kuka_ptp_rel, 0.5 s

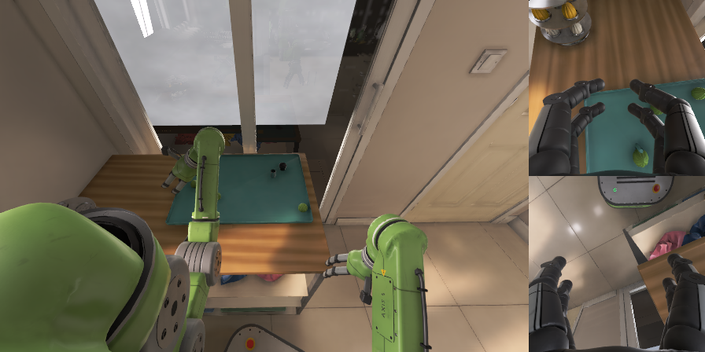R joints -15 -51 95 74 105 165 30, 369 -120 60, 0 0 -100, 0 100 0, 126, tips 18 -74 147, 18 74 147, -18 74 147, -18 -74 147. L joints 24 -13 74 65 75 145 -89, 393 522 156, -20 65 -73, 96 29 0, 31, tips 18 24 147, 18 -24 146, -18 -24 147, -18 24 147. Torso joints 636. Base. Head 25 46. Camera 105 35 664, 63 29 -72, 42 -91 0

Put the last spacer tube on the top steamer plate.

R: PTP_REL {A1 -0.01, A2 -0.07, A3 0.01, A4 0.08, A5 -0.01, A6 0.01, A7 0.00}
L: PTP_REL {A1 -10.48, A2 10.26, A3 -5.72, A4 -8.21, A5 2.67, A6 2.43, A7 4.15}
L: GRIP(30.9)
